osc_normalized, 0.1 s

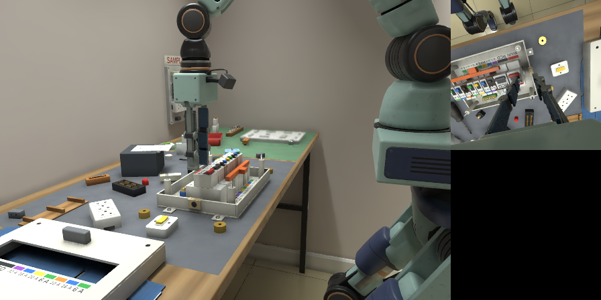R 460 153 904, 1 1 -100, 0 100 1, 37. Base. Camera 140 797 1093, 36 -90 -23, -93 -36 -2

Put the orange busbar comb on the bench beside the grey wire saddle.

[-0.057, -0.148, 0.000, 0.000, 0.000, 0.000, 0.46, 0.000, 0.000, 0.000]
